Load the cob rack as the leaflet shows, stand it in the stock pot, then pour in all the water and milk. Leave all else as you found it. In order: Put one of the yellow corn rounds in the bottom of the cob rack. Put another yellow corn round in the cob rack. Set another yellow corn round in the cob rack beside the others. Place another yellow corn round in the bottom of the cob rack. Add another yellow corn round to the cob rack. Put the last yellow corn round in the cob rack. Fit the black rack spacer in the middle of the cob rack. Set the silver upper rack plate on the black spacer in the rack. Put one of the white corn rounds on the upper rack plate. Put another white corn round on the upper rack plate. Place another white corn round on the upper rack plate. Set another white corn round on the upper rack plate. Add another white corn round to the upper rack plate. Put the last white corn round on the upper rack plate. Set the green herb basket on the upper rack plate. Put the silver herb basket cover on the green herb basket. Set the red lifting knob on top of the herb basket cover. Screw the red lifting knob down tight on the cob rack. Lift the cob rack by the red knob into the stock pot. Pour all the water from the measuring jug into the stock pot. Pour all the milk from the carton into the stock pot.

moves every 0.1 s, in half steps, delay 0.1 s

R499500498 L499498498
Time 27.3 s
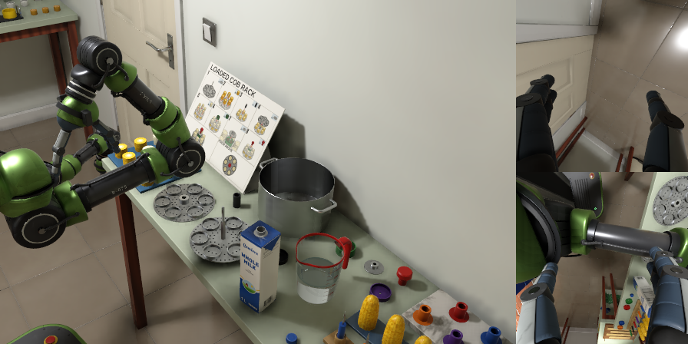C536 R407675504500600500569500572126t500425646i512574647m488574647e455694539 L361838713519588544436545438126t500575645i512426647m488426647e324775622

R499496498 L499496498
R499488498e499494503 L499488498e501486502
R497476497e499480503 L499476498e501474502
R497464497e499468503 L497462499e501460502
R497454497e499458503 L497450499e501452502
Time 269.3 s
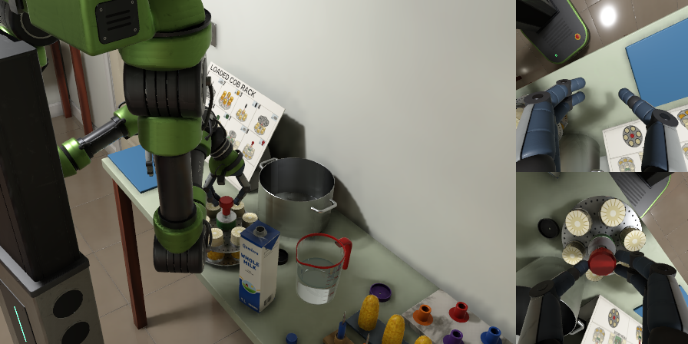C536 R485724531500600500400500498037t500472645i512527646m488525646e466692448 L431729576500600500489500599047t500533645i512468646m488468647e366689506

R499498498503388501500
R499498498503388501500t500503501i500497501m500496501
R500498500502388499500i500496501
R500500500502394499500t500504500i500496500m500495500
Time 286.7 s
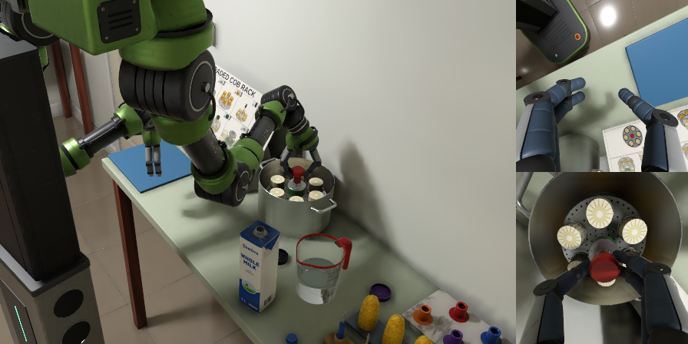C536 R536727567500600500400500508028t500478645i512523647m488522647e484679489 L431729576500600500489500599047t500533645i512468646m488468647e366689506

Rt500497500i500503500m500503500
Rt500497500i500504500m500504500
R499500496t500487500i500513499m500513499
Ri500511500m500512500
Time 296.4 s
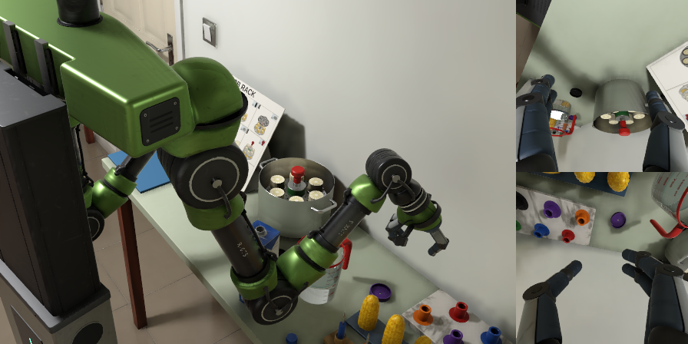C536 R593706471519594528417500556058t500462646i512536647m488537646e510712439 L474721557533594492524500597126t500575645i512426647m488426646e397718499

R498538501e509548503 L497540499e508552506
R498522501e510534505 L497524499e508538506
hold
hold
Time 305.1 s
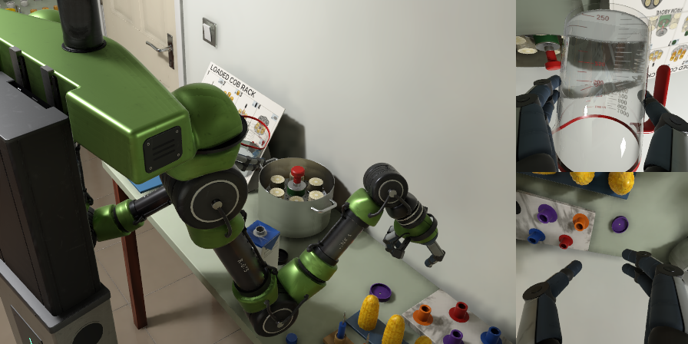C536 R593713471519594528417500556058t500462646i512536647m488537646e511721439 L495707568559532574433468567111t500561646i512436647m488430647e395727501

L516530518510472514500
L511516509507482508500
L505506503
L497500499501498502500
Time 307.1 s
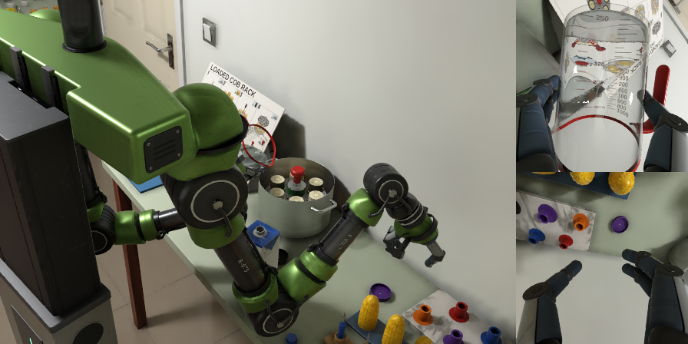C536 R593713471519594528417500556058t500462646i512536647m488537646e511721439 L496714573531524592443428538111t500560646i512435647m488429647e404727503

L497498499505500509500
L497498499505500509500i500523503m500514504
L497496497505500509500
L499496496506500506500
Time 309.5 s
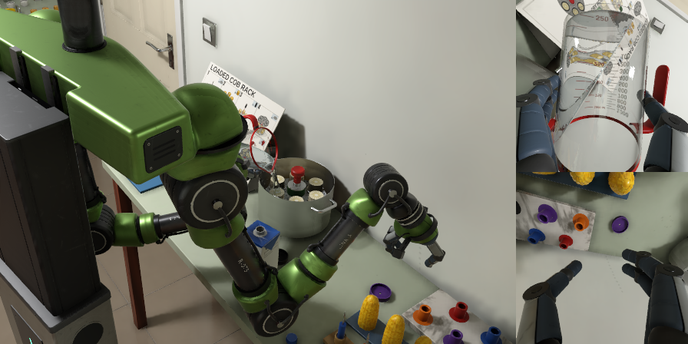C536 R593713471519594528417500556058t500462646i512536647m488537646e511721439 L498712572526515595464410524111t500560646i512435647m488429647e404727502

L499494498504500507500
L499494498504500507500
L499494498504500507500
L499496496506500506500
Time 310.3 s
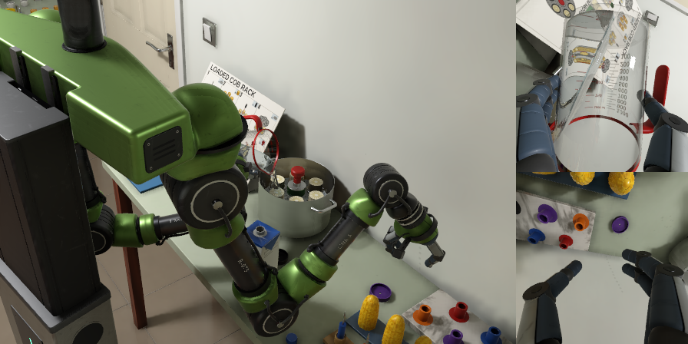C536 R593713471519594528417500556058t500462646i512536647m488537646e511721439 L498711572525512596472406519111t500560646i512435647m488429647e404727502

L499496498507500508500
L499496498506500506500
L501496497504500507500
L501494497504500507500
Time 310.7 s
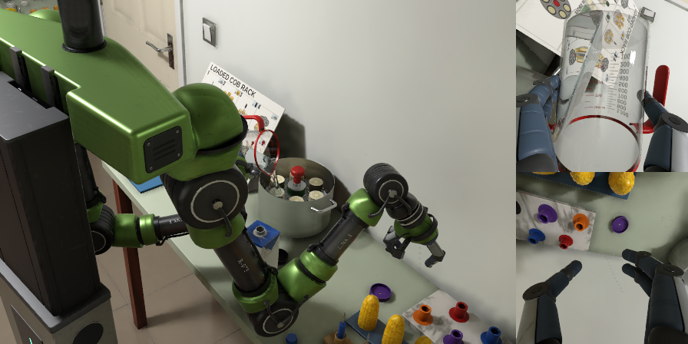C536 R593713471519594528417500556058t500462646i512536647m488537646e511721439 L499711571525510596476404516111t500560646i512435647m488429647e404727502

L501496496504500507500
L501496496506500506500
L501496496506500506500
L501496497504500507500
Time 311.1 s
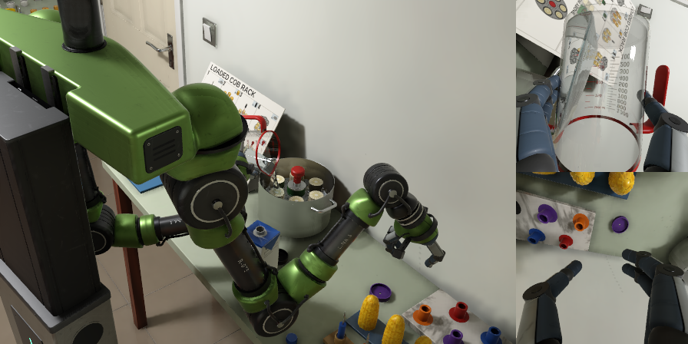C536 R593713471519594528417500556058t500462646i512536647m488537646e511721439 L499710571524508597480403513111t500560646i512435647m488429647e404727502

L501496497504500507500
L501496497504500507500
L501496497507500508500
L501494496505500509500
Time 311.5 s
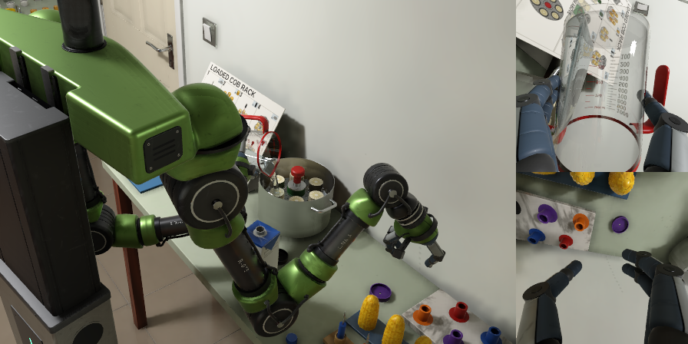C536 R593713471519594528417500556058t500462646i512536647m488537646e511721439 L500710571524507597484402511111t500560646i512435647m488429647e404727502

L501494496504500507500
L501494496504500507500
L501494497506500506500
L501494497507500508500
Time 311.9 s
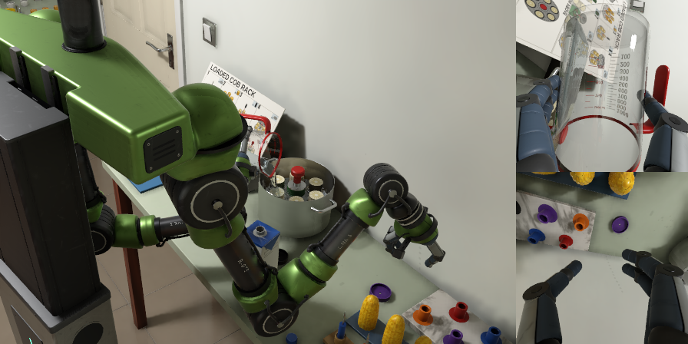C536 R593713471519594528417500556058t500462646i512536647m488537646e511721439 L501709570523505597489401508111t500560646i512435647m488429647e404727502

L505490494508502512500
L506488494511502515500
L508486491512500519500
L510486491515500521500
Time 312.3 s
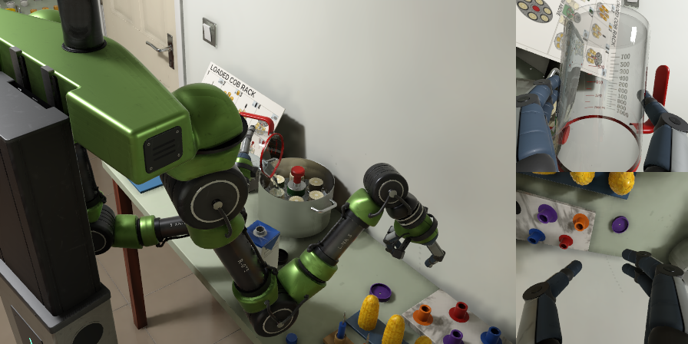C536 R593713471519594528417500556058t500462646i512536647m488537646e511721439 L502708569524502597496400503111t500560646i512435647m488429647e404727502

L512484490515500521500
L512484490515500521500
L512486490515500521500
L512486490515500521500
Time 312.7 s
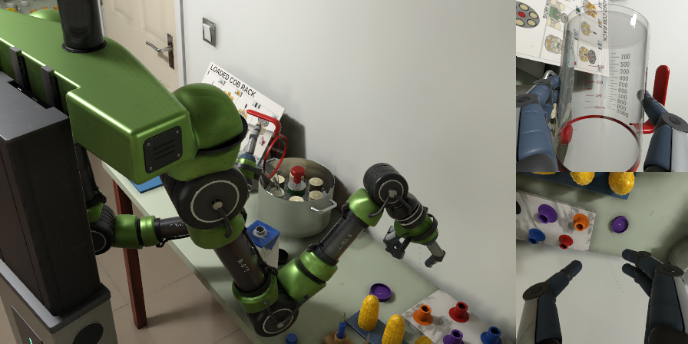C536 R593713471519594528417500556058t500462646i512536647m488537646e511721439 L504706568523497597508400495111t500560646i512435647m488429647e404727502

L512488490515502521500
L512488490515500521500
L512490490512500519500
L512490490512500517500i500525503m500512503
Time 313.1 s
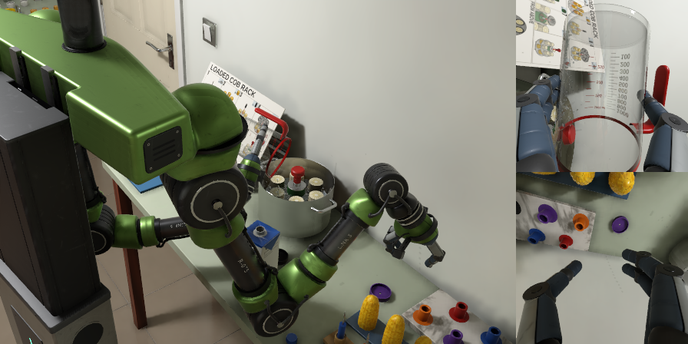C536 R593713471519594528417500556058t500462646i512536647m488537646e511721439 L507704566524492597520403487111t500560646i512435647m488429647e404727502

L508492491508502512500
hold
hold
hold
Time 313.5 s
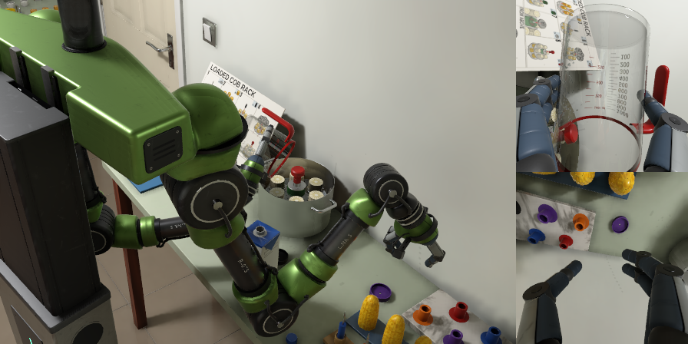C536 R593713471519594528417500556058t500462646i512536647m488537646e511721439 L509703565525489596528406481110t500560646i512435647m488430647e404727502

hold
hold
L496498501
L496498501500498500500
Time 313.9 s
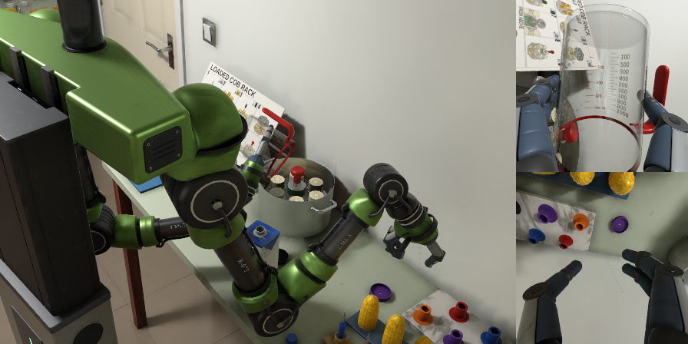C536 R593713471519594528417500556058t500462646i512536647m488537646e511721439 L509702565526489596528406481110t500560646i512435647m488430647e404727502

hold
hold
hold
L494500500499500498500
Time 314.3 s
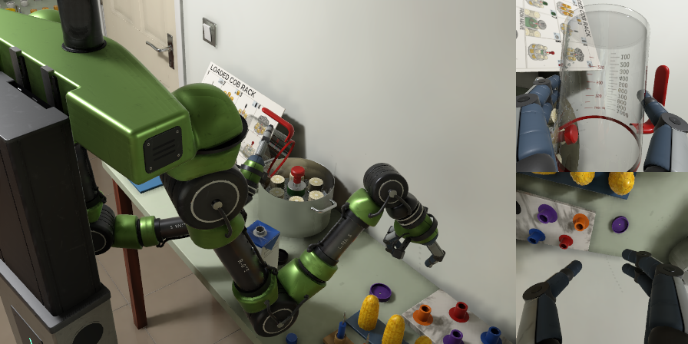C536 R593713471519594528417500556058t500462646i512536647m488537646e511721439 L509702565525489596529406481110t500560646i512435647m488430647e404727502

L487504504492500488500
L478510511484500476500
L472518517476500463500
L465524521471500453500
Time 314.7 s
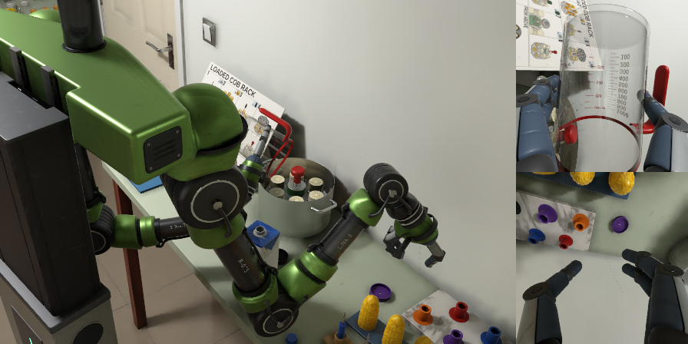C536 R593713471519594528417500556058t500462646i512536647m488537646e511721439 L507703566524491597523404485110t500560646i512435647m488430647e404727502

L463528522467500447500
L463528522464500446500
L469524520463500447500
L470520518463498447500
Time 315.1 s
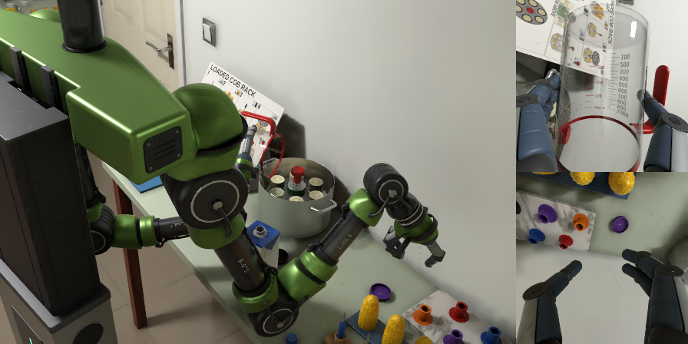C536 R593713471519594528417500556058t500462646i512536647m488537646e511721439 L502708569524502597494400503110t500560646i512435647m488430647e404727502

L475518514463498447500
L478516511464498446500
L484514509464500446500
L487512506464500446500
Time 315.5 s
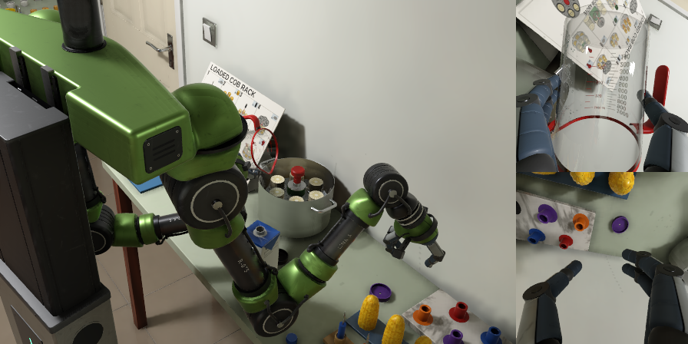C536 R593713471519594528417500556058t500462646i512536647m488537646e511721439 L497712572526515595464410524110t500560646i512435647m488430647e404727502

L490506503464500446500
L494500500465498448500
L497498499469498453500
L499496498474500462500
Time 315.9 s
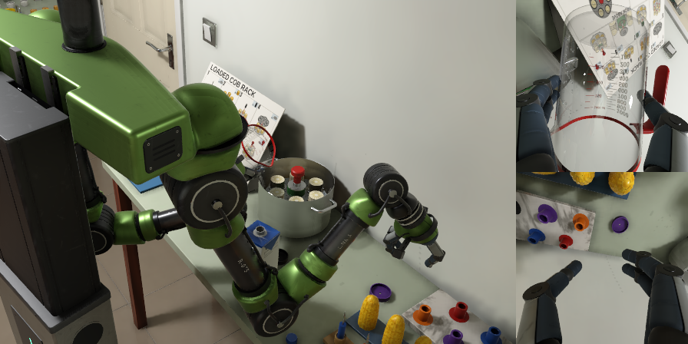C536 R593713471519594528417500556058t500462646i512536647m488537646e511721439 L496714573533525591438433541110t500560646i512435647m488430647e404727503

L500478492478508471500
L501454483483516478500
L509430470485528478500
L521418460482536476500t500476501i500521502m500520504
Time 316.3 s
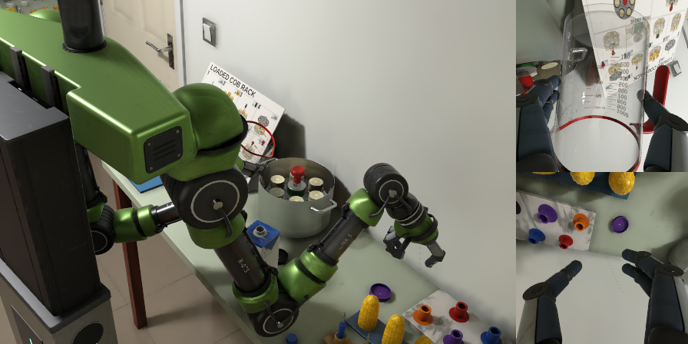C536 R593713471519594528417500556058t500462646i512536647m488537646e511721439 L497712572541531586428453551110t500560646i512435647m488430647e404727502

L533418450480542475500
L544426445478544477500
L554438439479544479500
L561450435477546480500
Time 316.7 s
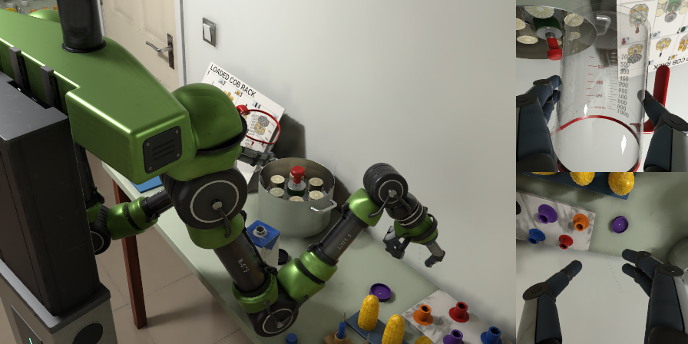C536 R593713471519594528417500556058t500462646i512536647m488537646e511721439 L502699564564532570437470571109t500561646i512436647m488432647e403727502

L564464430478546482500
L563476428476548484500
L565488425477548486500
L565498425476548491500
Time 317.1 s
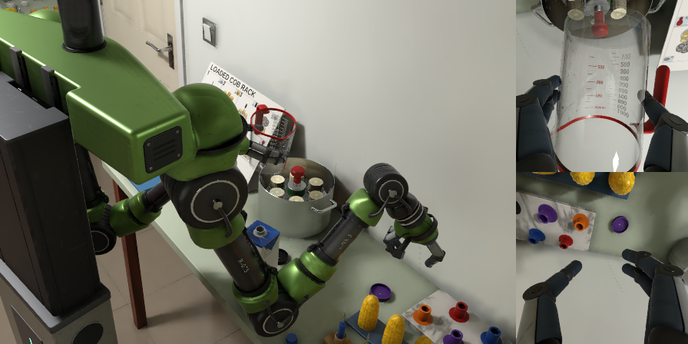C536 R593713471519594528417500556058t500462646i512536647m488537646e511721439 L514692552583532546456487589109t500561646i512436647m488432647e406727503

L566510421481550493500
L564520417489552497500
L563534413493554498500
L560544410497556499500
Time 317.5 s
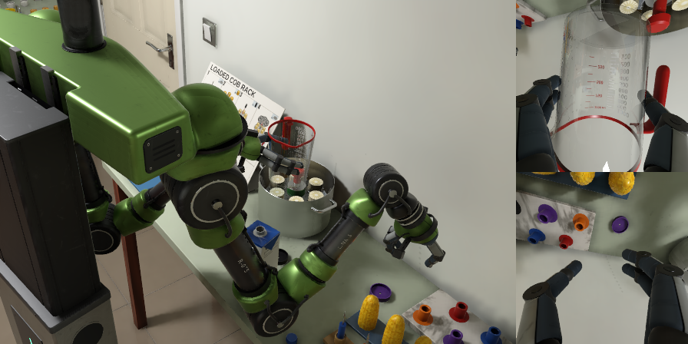C536 R593713471519594528417500556058t500462646i512536647m488537646e511721439 L526693538593532516483499599109t500561646i512436647m488432647e409727503

L554556410498556501500
L547566410500556500500
L541578410500556500500
L535586410500554500500
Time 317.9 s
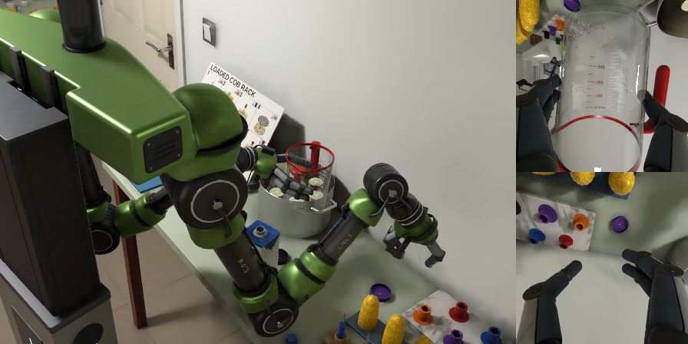C536 R593713471519594528417500556058t500462646i512536647m488537646e511721439 L537701522594532485516500599109t500561646i512436647m488432647e408727503

L527592412500554500500
L521598414500552500500
L514602418500550500500
L509604422500548500500
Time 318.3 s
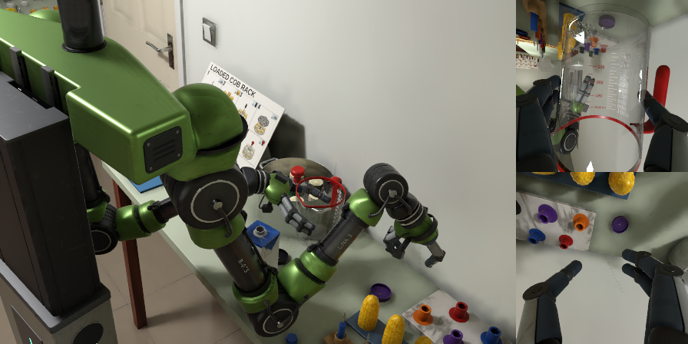C536 R593713471519594528417500556058t500462646i512536647m488537646e511721439 L543716506584532456546500589109t500561646i512436647m488432647e407727503

L503604430500544500500
L501598441500536500500
L498584461500524500500
L496566480
